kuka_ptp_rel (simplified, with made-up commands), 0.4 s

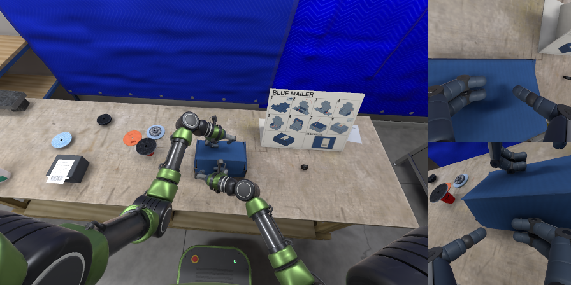R joints -26 -15 106 60 -46 64, 461 44 1002, 65 34 -68, 23 -94 -26, 39, tips 0 -29 130, 12 26 130, -12 28 130. L joints -11 17 81 58 -80 93, 592 -15 1017, 16 -34 -93, -8 -94 33, 39, tips 0 29 129, 12 -28 131, -12 -27 130. Torso joints 800. Base. Head 3 57. Camera 102 3 1792, 54 3 -84, 5 -100 0

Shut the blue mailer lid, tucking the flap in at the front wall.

R: PTP_REL {A1 0.16, A2 -0.51, A3 1.17, A4 -1.30, A5 -2.11, A6 5.01}
R: GRIP(40.8)
R: SET_index({index_x 0.0, index_y 1.8, index_z 0.8})
L: PTP_REL {A1 -0.38, A2 -2.64, A3 3.68, A4 -0.24, A5 -0.23, A6 1.09}
L: GRIP(40.4)
L: SET_middle({middle_x 0.0, middle_y -0.9, middle_z 1.3})
